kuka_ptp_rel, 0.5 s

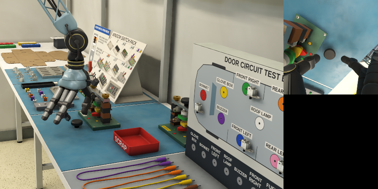R joints -39 26 -36 129 29 33 139, 544 65 56, 0 0 -100, -93 -38 0, 64, tips 0 -45 170, 30 125 157, 0 42 172, -30 124 157. Torso joints 449. Base. Camera -37 -1268 564, 52 80 -28, 84 -54 4

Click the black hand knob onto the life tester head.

PTP_REL {A1 1.73, A2 1.91, A3 1.99, A4 0.01, A5 2.13, A6 -1.78, A7 -1.77}
GRIP(52.8)
SET_thumb({thumb_x 0.0, thumb_y 6.1, thumb_z -8.1})
SET_middle({middle_x 0.0, middle_y -6.0, middle_z -9.5})
